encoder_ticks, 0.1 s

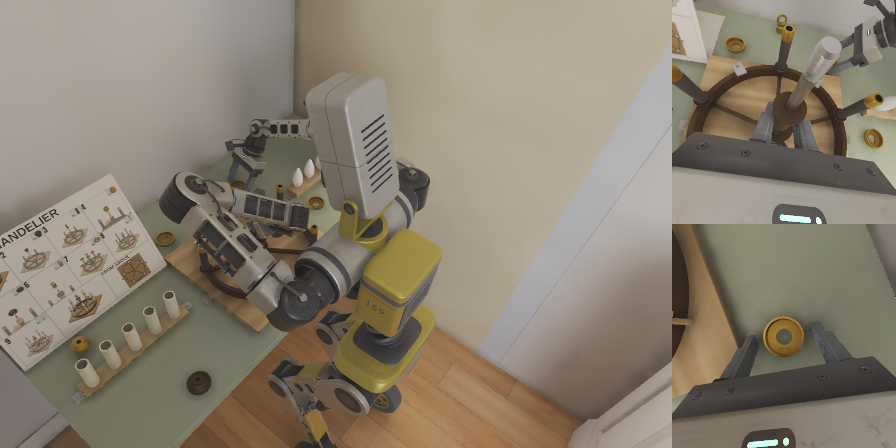R joints 86 20 -120 37 -35 60 -81, 621 -169 18, 9 47 -88, 98 -17 1, 76. L joints 116 5 -116 133 -127 84 131, 374 0 151, 74 -7 -67, -9 -100 0, 25. Torso joints 332. Base. Camera -284 627 1147, 36 -57 -74, -79 -61 8
3031,2280,679,2467,1647,2734,1131,76,3369,2109,732,3560,598,3001,3533,25,332,0,0,2048

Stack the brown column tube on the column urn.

3032,2280,679,2468,1647,2735,1131,76,3358,2103,719,3557,584,3000,3542,15,331,0,0,2048
